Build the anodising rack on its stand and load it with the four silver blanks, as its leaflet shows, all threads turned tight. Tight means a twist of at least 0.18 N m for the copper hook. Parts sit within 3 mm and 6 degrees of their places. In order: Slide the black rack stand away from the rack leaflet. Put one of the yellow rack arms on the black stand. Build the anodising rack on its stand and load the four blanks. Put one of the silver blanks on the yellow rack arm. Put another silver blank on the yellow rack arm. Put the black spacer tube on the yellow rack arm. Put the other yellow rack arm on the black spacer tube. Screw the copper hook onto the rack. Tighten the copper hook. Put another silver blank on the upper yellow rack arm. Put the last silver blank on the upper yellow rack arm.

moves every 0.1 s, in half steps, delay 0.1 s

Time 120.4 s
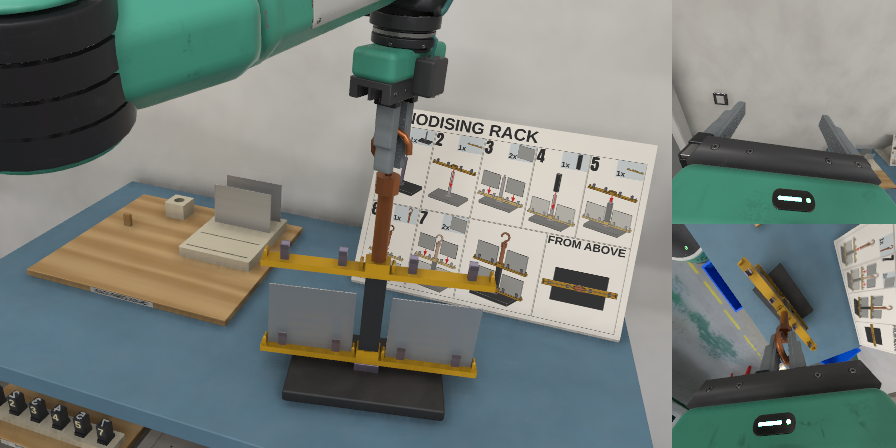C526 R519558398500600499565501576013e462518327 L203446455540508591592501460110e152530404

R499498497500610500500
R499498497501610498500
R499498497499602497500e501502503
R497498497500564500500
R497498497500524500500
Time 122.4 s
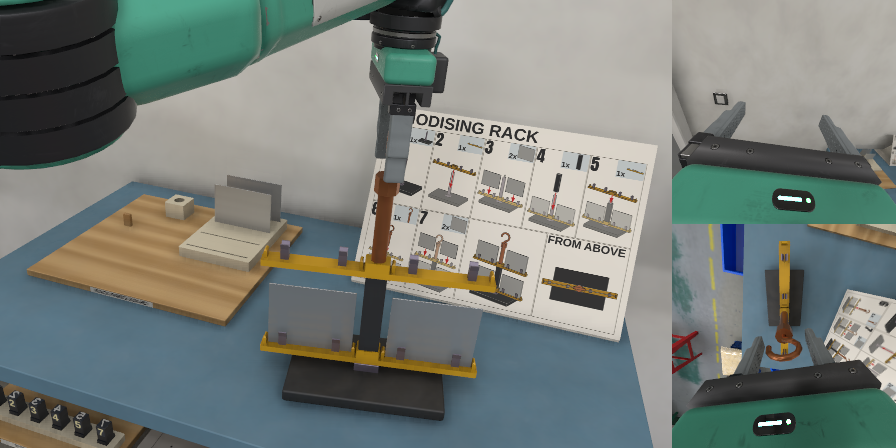C526 R519558398500600499482501598061e462517327 L203446455540508591592501460110e151530404

R499498497500386500500
R499496497500386500500
R499498497500386500500e501500503
R499498497500386500500
R499498497500386500500
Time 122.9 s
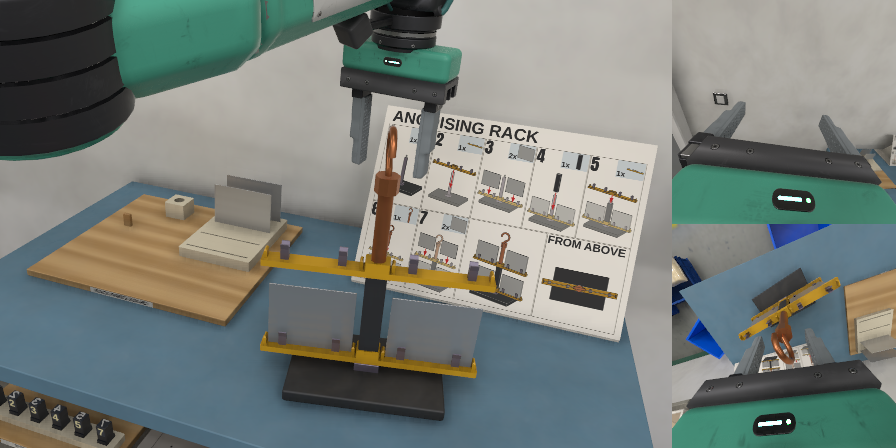C526 R519558398500600499406500534061e462516326 L203446455540508591592501460110e151530404

R499498497500386500500e500498500
R498498499500386500500
R498498499500386500500
R499498497500386500500e500496500
R497498497500386500500
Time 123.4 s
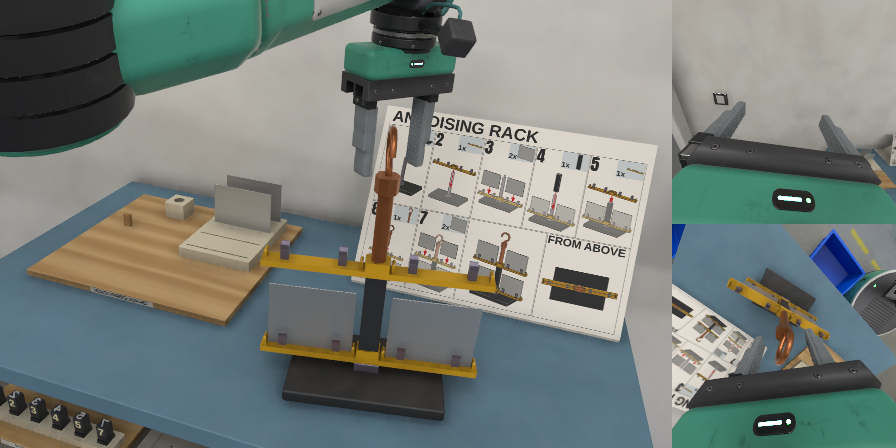C526 R519558398500600499423499436061e462515326 L203446455540508591592501460110e151530404

R499498497500386500500e500500500
R499498497500388500500
R499496497500388500492
R499496497500386500500e501500503
R499498497500392500500
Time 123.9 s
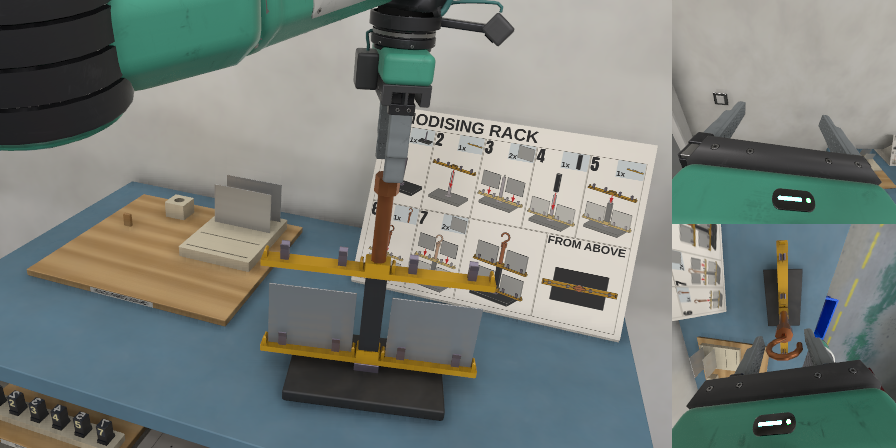C526 R519558398500600499516499401052e462514326 L203446455540508591592501460110e151530403

R498498499500432500500
R499498497500476500500
hold
R499498497502500501460
hold
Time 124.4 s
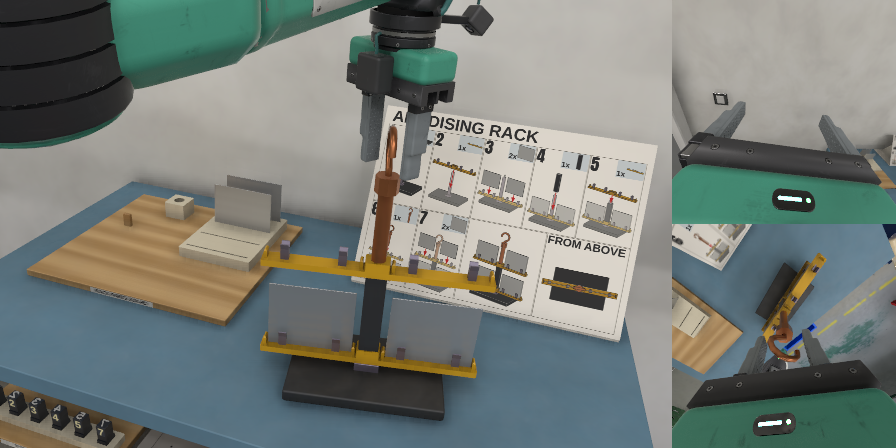C526 R519558398500600499563499422053e462514326 L203446455540508591592501460110e151530404

R499498497500500500500
hold
R498498499500508500500
R498498499500546500500
R498498499500588500500e499506502
